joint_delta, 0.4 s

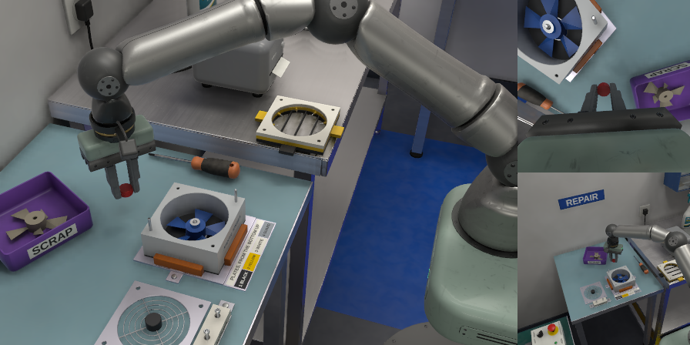R joints 4 55 48 63 -38 77 -100, 661 208 870, 0 0 -100, 66 75 0, 22. Torso joints 398. Base. Camera 191 894 1586, 24 -72 -65, -95 -32 0

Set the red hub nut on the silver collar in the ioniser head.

R553414555632515483466478 T499 B500500500
